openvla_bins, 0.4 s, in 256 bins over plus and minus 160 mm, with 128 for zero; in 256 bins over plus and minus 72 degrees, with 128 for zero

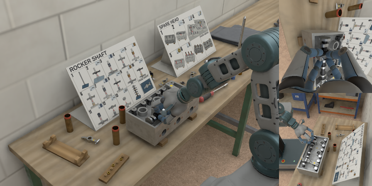R 86 72 1237, -44 37 81, 1 -91 42, 20, tips 0 -24 157, 14 0 153, 0 15 153, -27 0 157. Base. Camera 908, -1 -82 -57

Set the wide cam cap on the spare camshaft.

128 128 128 128 128 128 61 128 127 129 133 128 130 128 133 130 130 128 128 128 128 128
